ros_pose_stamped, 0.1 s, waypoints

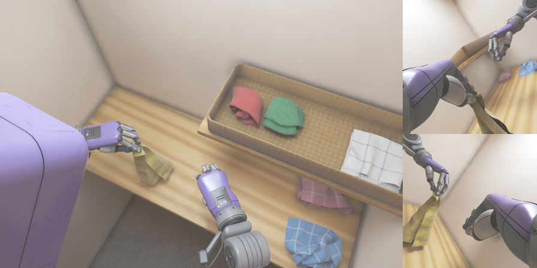R 407 -66 1043, 42 45 -79, 53 59 61, 0, tips 14 46 122, 22 52 126, 3 49 125, -13 51 122. L 412 135 1042, 36 -46 -81, -49 64 -59, 0, tips 15 -40 125, 22 -50 126, 4 -48 126, -13 -47 122. Base. Camera 183 -213 1748, 42 26 -87, 44 -90 -5
right_pose: {position: {x: 0.4075, y: -0.0660, z: 1.0435}, orientation: {x: 0.340, y: 0.882, z: 0.303, w: 0.119}}
right_gripper: {position: 0.0000}
right_thumb: {thumb_x: 0.0139, thumb_y: 0.0463, thumb_z: 0.1224}
right_index: {index_x: 0.0225, index_y: 0.0519, index_z: 0.1260}
right_middle: {middle_x: 0.0034, middle_y: 0.0492, middle_z: 0.1250}
right_ring: {ring_x: -0.0128, ring_y: 0.0506, ring_z: 0.1218}
left_pose: {position: {x: 0.4124, y: 0.1355, z: 1.0423}, orientation: {x: -0.306, y: 0.901, z: -0.291, w: 0.099}}
left_gripper: {position: 0.0000}
left_thumb: {thumb_x: 0.0147, thumb_y: -0.0400, thumb_z: 0.1250}
left_index: {index_x: 0.0219, index_y: -0.0497, index_z: 0.1255}
left_middle: {middle_x: 0.0036, middle_y: -0.0479, middle_z: 0.1263}
left_ring: {ring_x: -0.0128, ring_y: -0.0468, ring_z: 0.1219}
base: {forward: 0.0000, left: 0.0000, turn_left: 0.000}

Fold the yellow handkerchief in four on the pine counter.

right_pose: {position: {x: 0.4076, y: -0.0657, z: 1.0433}, orientation: {x: 0.340, y: 0.882, z: 0.304, w: 0.116}}
right_thumb: {thumb_x: 0.0148, thumb_y: 0.0450, thumb_z: 0.1228}
right_index: {index_x: 0.0209, index_y: 0.0484, index_z: 0.1247}
right_middle: {middle_x: 0.0034, middle_y: 0.0503, middle_z: 0.1256}
right_ring: {ring_x: -0.0127, ring_y: 0.0507, ring_z: 0.1218}
left_pose: {position: {x: 0.4125, y: 0.1352, z: 1.0428}, orientation: {x: -0.309, y: 0.900, z: -0.291, w: 0.098}}
left_gripper: {position: 0.0002}
left_thumb: {thumb_x: 0.0170, thumb_y: -0.0602, thumb_z: 0.1170}
left_index: {index_x: 0.0199, index_y: -0.0382, index_z: 0.1208}
left_middle: {middle_x: 0.0046, middle_y: -0.0411, middle_z: 0.1228}
left_ring: {ring_x: -0.0128, ring_y: -0.0475, ring_z: 0.1212}
base: {forward: -0.0002, left: 0.0000, turn_left: 0.000}
